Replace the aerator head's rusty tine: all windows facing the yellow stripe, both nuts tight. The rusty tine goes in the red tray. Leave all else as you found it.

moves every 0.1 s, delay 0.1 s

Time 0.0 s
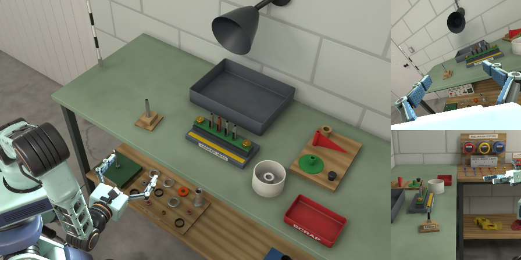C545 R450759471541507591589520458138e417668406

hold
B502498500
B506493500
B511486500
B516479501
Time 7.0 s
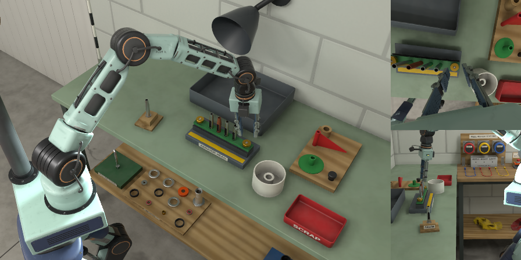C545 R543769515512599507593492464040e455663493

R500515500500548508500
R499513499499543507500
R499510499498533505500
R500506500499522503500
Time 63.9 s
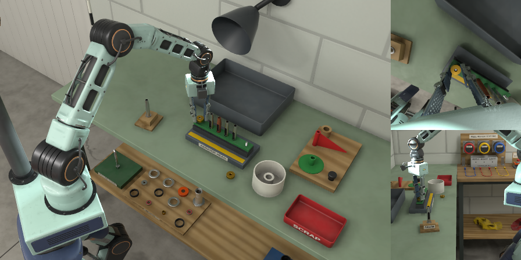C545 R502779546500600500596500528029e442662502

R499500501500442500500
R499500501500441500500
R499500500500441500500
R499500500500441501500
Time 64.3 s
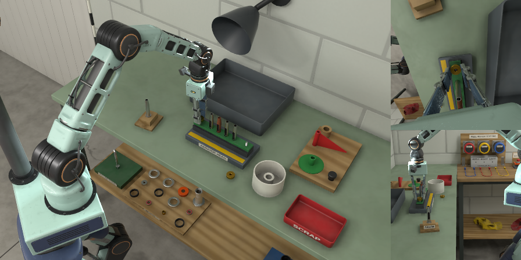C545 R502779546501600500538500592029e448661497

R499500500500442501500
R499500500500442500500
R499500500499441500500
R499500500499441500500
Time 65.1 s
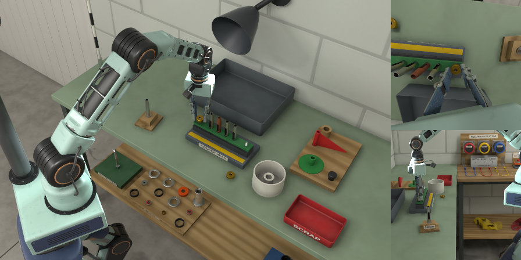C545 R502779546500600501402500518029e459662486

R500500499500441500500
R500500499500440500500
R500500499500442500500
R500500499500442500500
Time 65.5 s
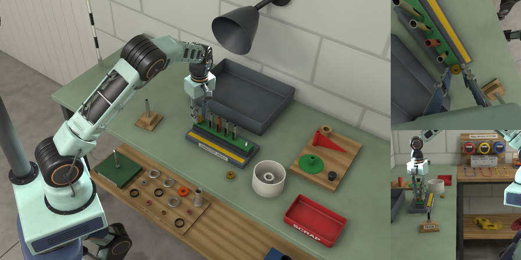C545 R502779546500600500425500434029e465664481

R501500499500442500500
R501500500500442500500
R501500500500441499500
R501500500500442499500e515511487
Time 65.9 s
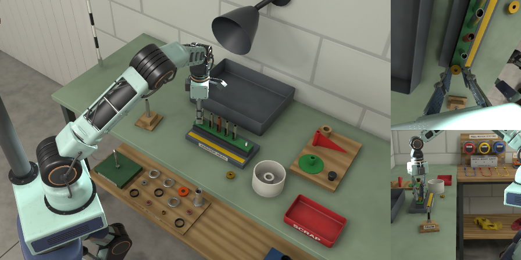C545 R502779546500600500504500400029e471668476

R501500500500441500500
R501500500500441500500
R500500500501445500500
R500497500501466500500
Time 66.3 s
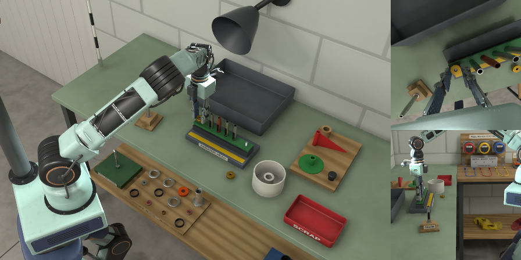C545 R502779546500600500580500440029e477673471

R500496501
R500496501
R500499500500500500500
hold
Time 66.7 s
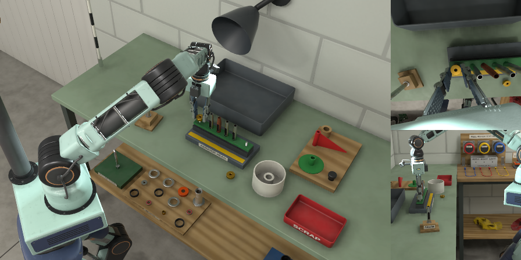C545 R502777546500600500590500457029e479674469

R500500500
R500498501
R500492501500501500500
R500485501500504500500
R498484502500515500500
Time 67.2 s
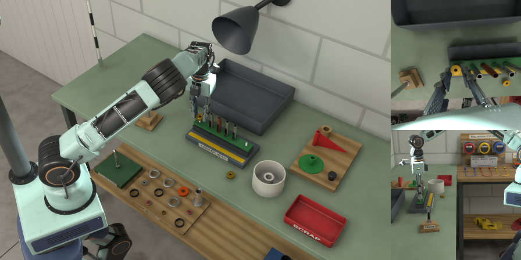C545 R502776546499600500590500456029e478673469

R493490504500527500500
R482499513500538500500
R472508521499545500500
R469514523499549500500
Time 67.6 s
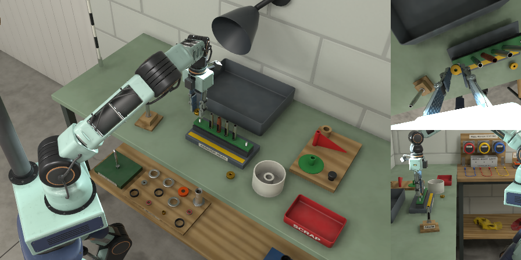C545 R498772549500600501568501426029e474669472

R474517520500550500500
R483522513501550500500
R490528507500550500500
R496530503500547500500
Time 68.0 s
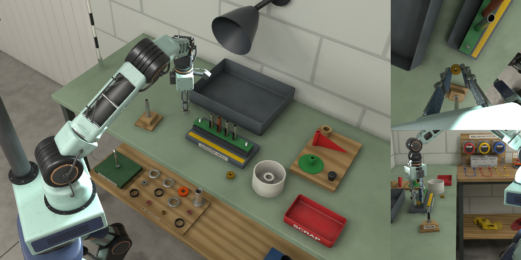C545 R487780557500600500499500400029e467668484

R499528501500543500500
R500523500501535500500
R500518500501525500500
R500513499500513500500
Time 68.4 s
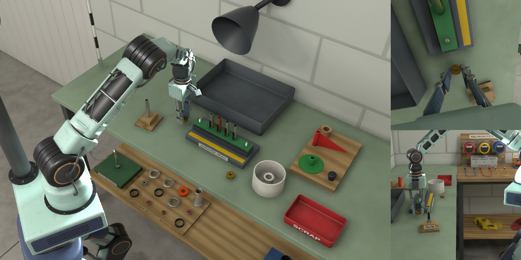C545 R486792558500600500439500421029e464671491

R500509499500505500511
R500504500
R500501500
hold
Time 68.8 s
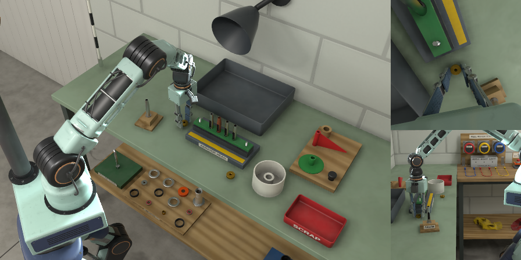C545 R486796558500600500430500429038e464672493

hold
hold
R500488500500504500500
R500474500500512500510
R500463500500527500500
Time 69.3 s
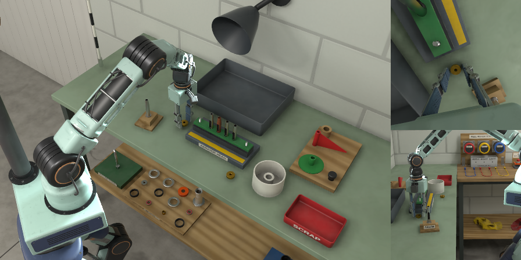C545 R486794558500600500428500430040e464671492

R500458500500542501500
R500453501500550501500
R501452500499553500500
R504457497499554500500
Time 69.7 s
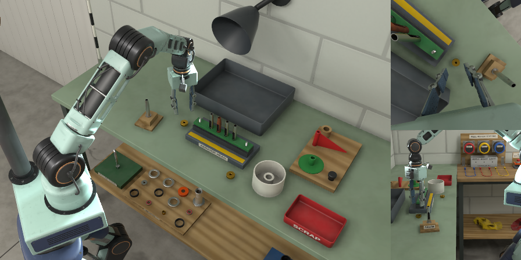C545 R487776558500600501402500480050e455661490

R509464493500554501500
R517474487500554501500
R525484482500553500500
R532494476500554500500
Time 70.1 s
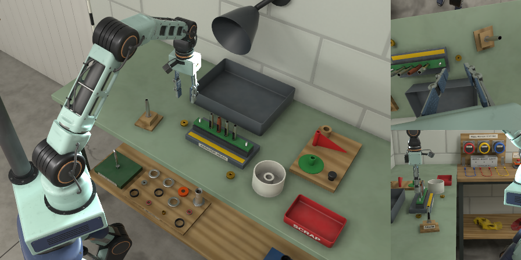C545 R491760555500600500419500558050e448654488

R537501472500554500500
R540503470500554500500
R540503470500553500500
R537503472500550500500
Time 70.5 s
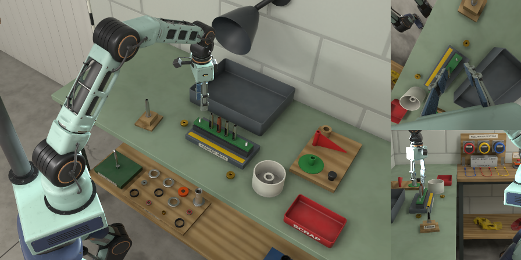C545 R506759543500600500487500599050e449654487

R533504475500546500500e512507498
R526503481500535500500
R517502486500523500500
R508500494500512499500
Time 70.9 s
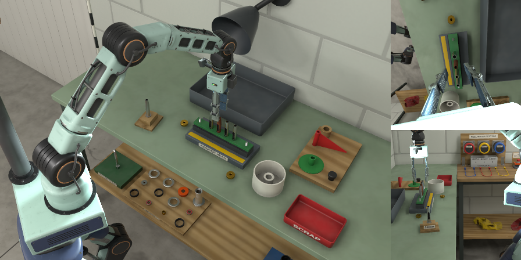C545 R520760532499600500552500585050e454657486

hold
R500500500
hold
hold
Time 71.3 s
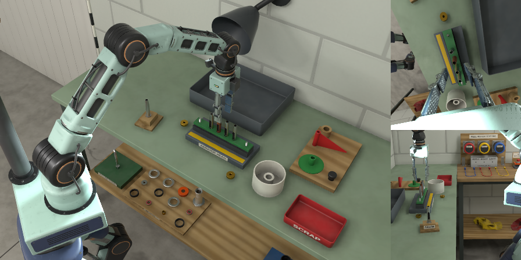C545 R522760531500600500561500579050e454658486

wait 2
R501511500
R502523499
R501535499
R501539500
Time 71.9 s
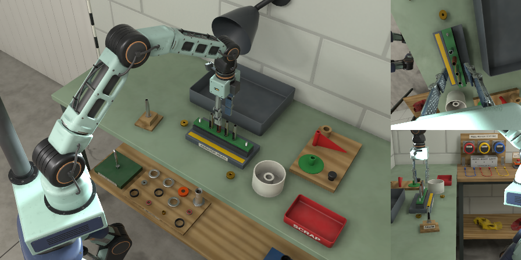C545 R522765530500600500561500579050e456659487

R500535500
R500526500
R500518500
R500513500
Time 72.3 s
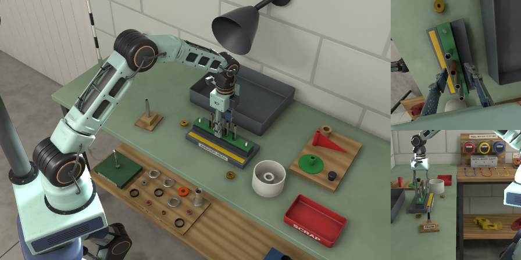C545 R523780530500600500561500579050e460665490

R500507500
hold
hold
R500499500500500500476
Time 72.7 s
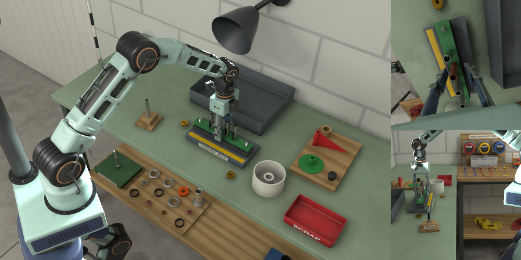C545 R522784530500600500561500579050e461667491

hold
hold
hold
hold
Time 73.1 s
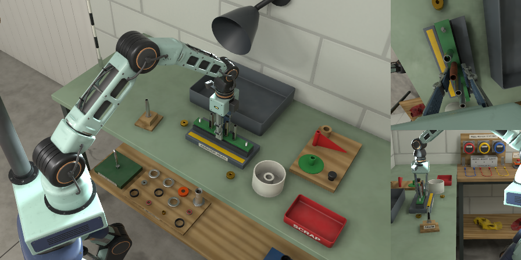C545 R522783530500600500561500579034e460666491

hold
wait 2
R500494500
R500487500
R500476500
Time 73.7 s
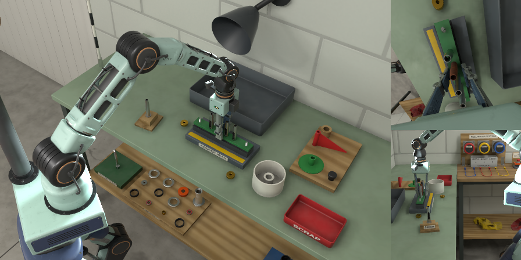C545 R522783530500600500561500579034e460666491

R500469500
R501463500
R500463500
R498464499
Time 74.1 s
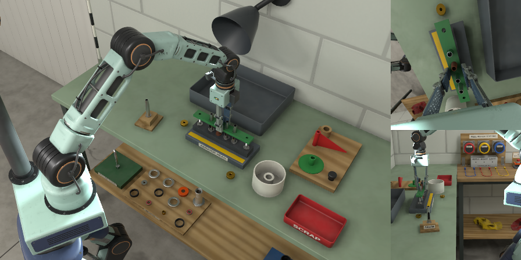C545 R522771530500600500561500579034e457661488

R493468497
R479478489
R464490480
R454499474
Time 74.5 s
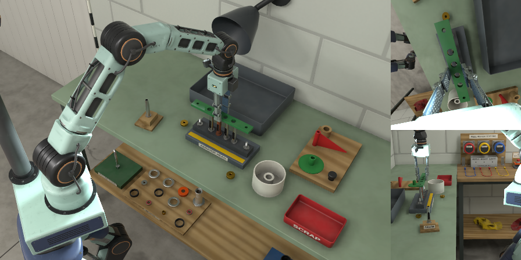C545 R518759528500600500561500579034e451654484

R452505474
R460519478
R472532485
R485543492
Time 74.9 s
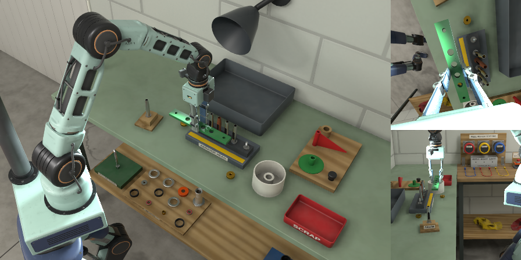C545 R499763518501600501561499579034e439644476

R494547497
R499547499
R499545499
R500534499
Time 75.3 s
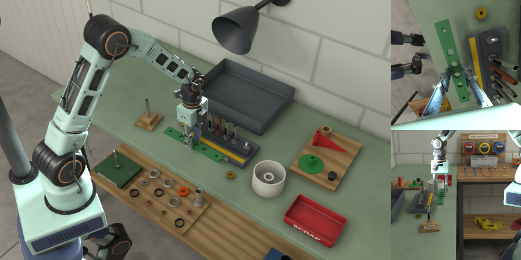C545 R495783516500600500561500579034e446650482

R500524499
R500514500
R499510500500500500516
hold
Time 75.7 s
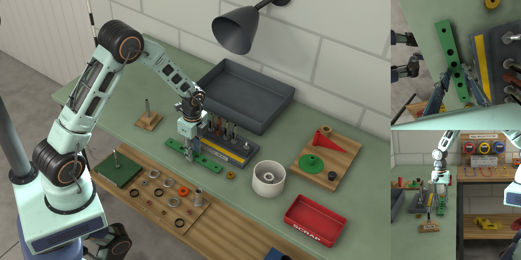C545 R495796515500600500561500579034e451656487

R500500500
hold
hold
hold
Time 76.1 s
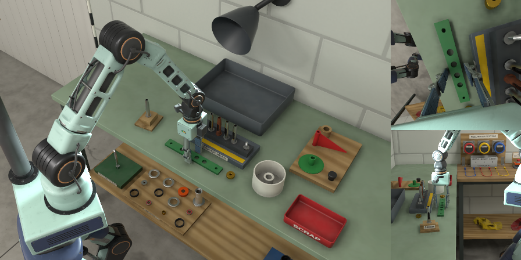C545 R495797515500600500561500579050e452656487

R499489500499500499500
R500476500498500498486
R500462500496500495500
R501453500494500492500
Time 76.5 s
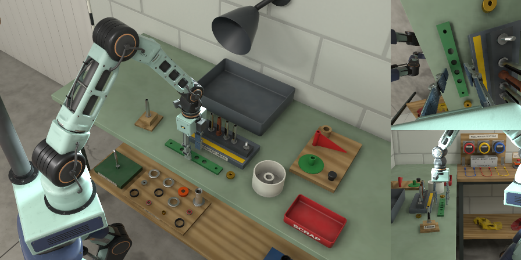C545 R495790515502600498561500579046e448654487

R500447501492500489500
R501445502491500488500
R506449510490501488500
R512455520489501487500e479500510
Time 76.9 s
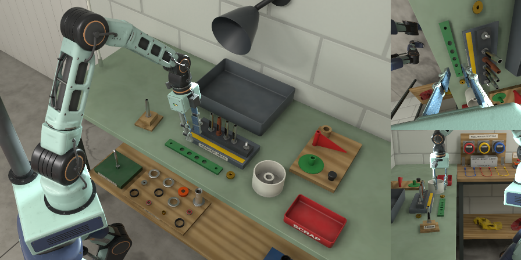C545 R495767516518597487561499579036e431644484

R519471533488500486500e490513527
R524486542489500487500
R524497544491500488500
R521502539493500490500
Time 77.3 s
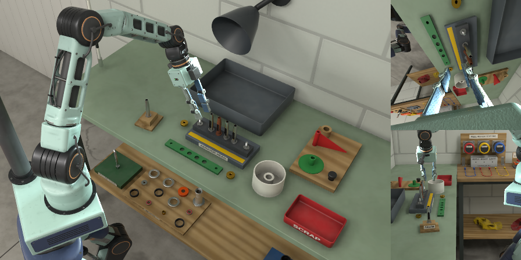C545 R504756531536589472561501579036e426649494

R517508524496499493500
R513512508498499497500
R508509500
hold
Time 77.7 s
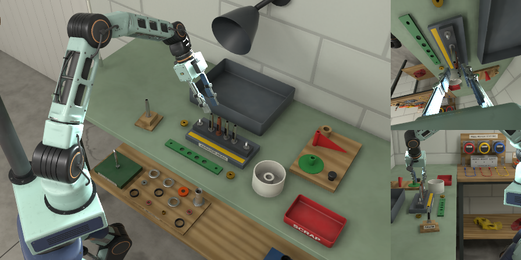C545 R511759539543584466561501579036e427660506

hold
hold
hold
R505509496
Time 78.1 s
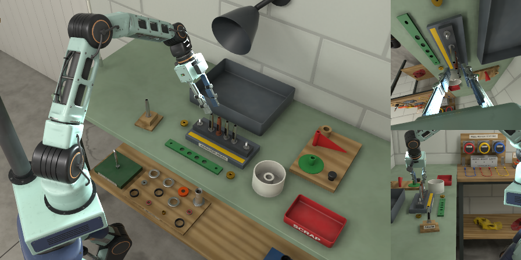C545 R511760539543584467561500579036e428660507

R510518491
R513524489
R513523491
R510519492
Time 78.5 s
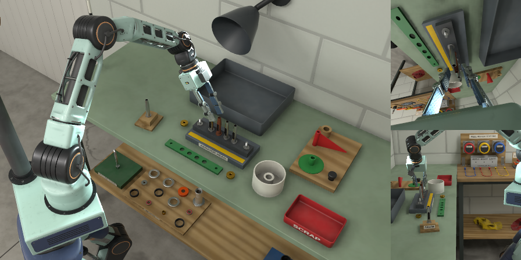C545 R515767535543584467561501579036e430662508

R507513494
R503507497
hold
hold
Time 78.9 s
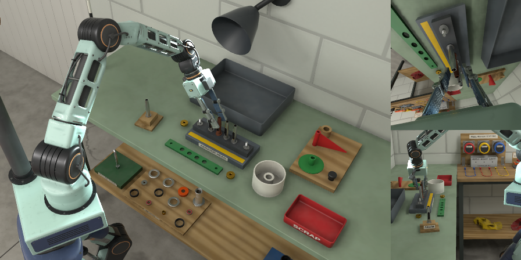C545 R518772533543584467561500579036e433665509

R500499501500500499473
hold
R500500500500500500500
hold
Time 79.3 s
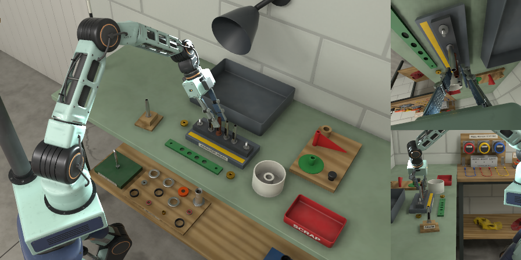C545 R518772534543584467561500579023e432665510

hold
hold
hold
hold
R500491500500500500504
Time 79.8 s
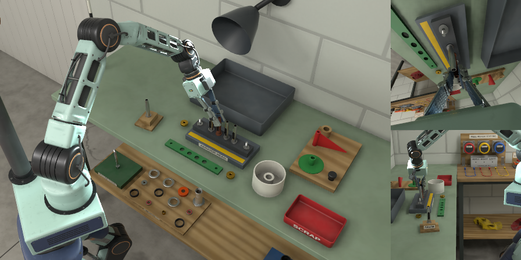C545 R518772533543584467561500579015e432665510

R500481500
R500473500
R500470500
R500461500
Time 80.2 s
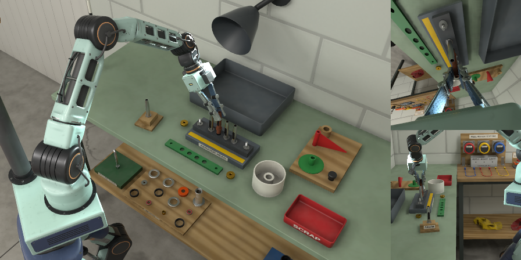C545 R518764533543584467561500579015e431662507

R501453499499499500500
R507452491496494502500
R515461480493488505500
R526479468488480507500
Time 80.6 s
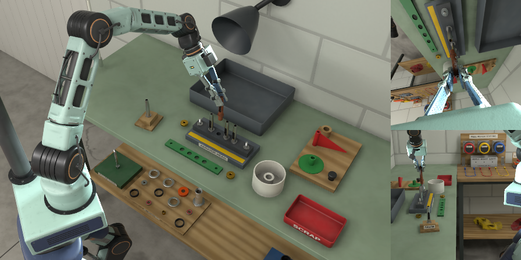C545 R520744531544584467555504583015e430655500

R533496460484474509500
R536504456483471510500
R536504455483470511500
R536503454482470511500
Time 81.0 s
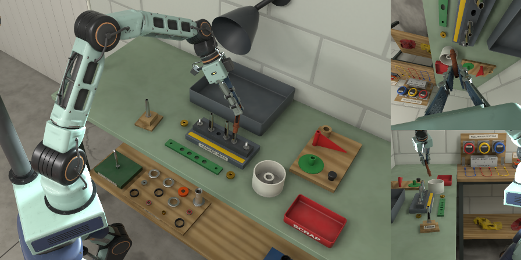C545 R534742513545582465517530594015e436651492

R536504455482471511500
R535504456482471511500
R535504455482471511500
R535504455481471511500
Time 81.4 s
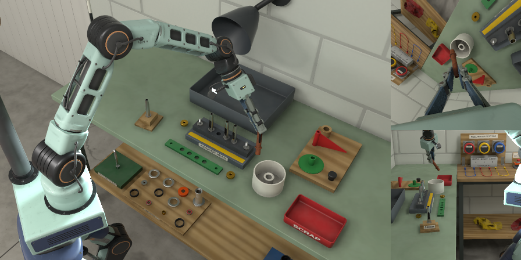C545 R550744493546581464470553579015e445650484

R535504455481471511500
R536504455481471511500
R535503455482471511500
R535505455480470512500
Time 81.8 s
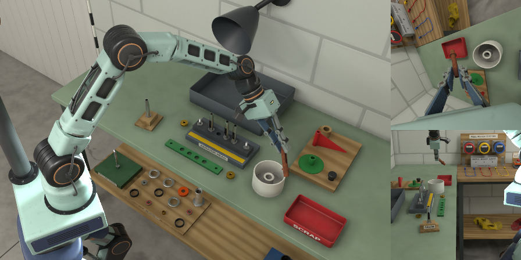C545 R565746473548579462432561541015e455652476

R534508457480470512500
R532518459477468514500
R529528462475465515500
R524540471474464516500
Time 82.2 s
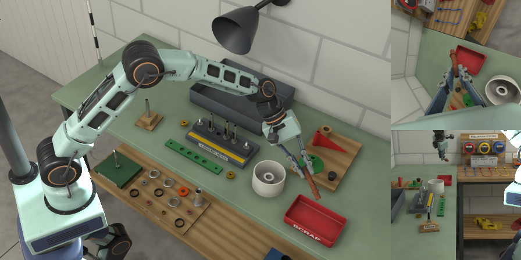C545 R579752454550577461414548485015e467658466

R516548480475465515500
R508552490477468514500
R503549497480473512500
R500539501485481509500
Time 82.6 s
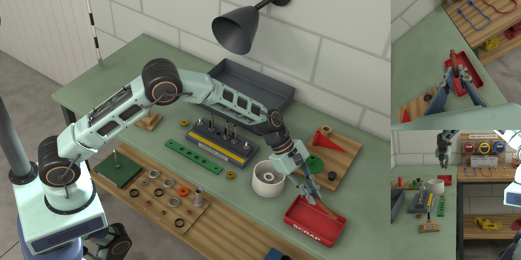C545 R586772446552575460427514433015e477669463

R499526502491488506500
R499513501495493503500
hold
hold
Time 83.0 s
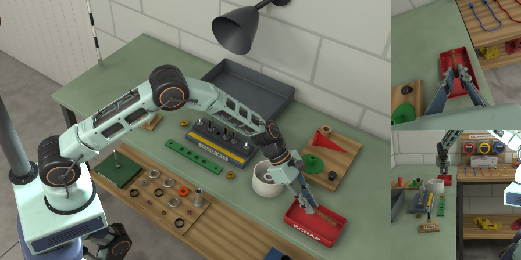C545 R586782447553574459439500421015e481676465

hold
hold
hold
R500499499
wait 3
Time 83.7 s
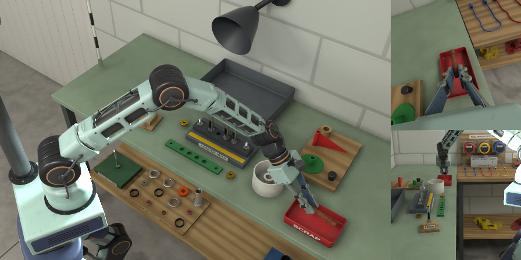C545 R586782447553574459439500421015e481676465

R499508503
R497516504
R498520503
R499518502
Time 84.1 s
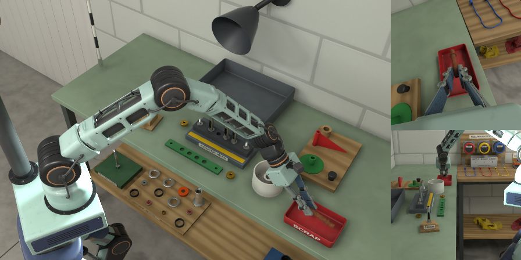C545 R585787447553574459439500421015e482677467

R500515500
R500511500
R500509501
R500508501500500500521
